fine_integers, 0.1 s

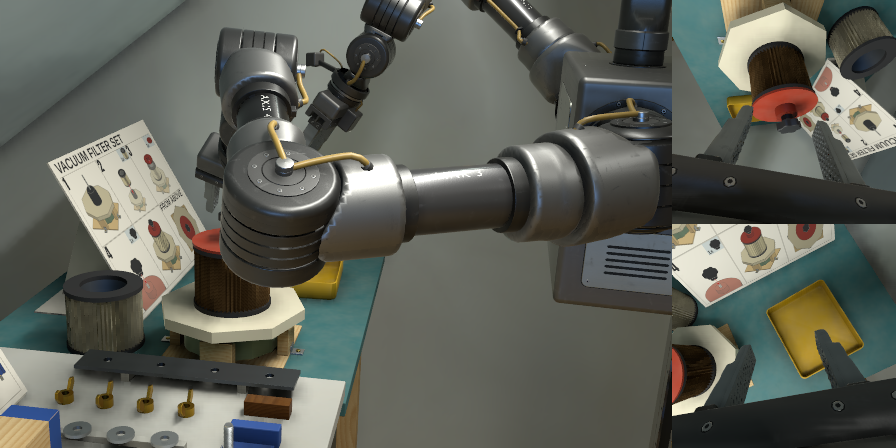R 546 -251 276, 53 -10 -84, -19 -98 0, 62. L 554 99 257, 29 -58 -76, 95 5 32, 62. Base. Camera 207 1125 575, 19 -94 -29, -98 -21 4
54573,-25084,27556,29459,-2730,8719,6161,55437,9873,25740,17831,16845,-2652,6161,0,0,0

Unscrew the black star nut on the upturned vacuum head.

54518,-25154,27559,29499,-2710,8705,6161,57268,5041,25587,21305,16485,-1264,6161,-12,0,7
